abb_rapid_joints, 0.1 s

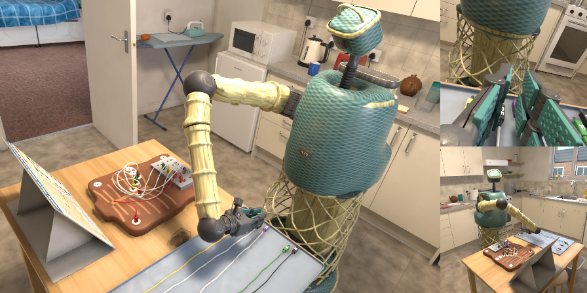R joints 108 8 43 92 -3 -93 44, 519 65 74, -96 4 -27, 5 100 0, 16. Torso joints 513. Base. Camera 1241 535 846, -61 -60 -51, -75 65 12
MoveAbsJ [107.6,7.8,43.1,92.0,-2.6,-93.2,44.0], vmax, fine, tool0;
g_MoveTo 15.8;
Set_torso [513.2];
Set_base [0.0,0.0,0.0];

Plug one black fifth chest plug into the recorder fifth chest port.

MoveAbsJ [106.5,6.8,43.1,90.2,-4.2,-94.9,43.2], vmax, fine, tool0;
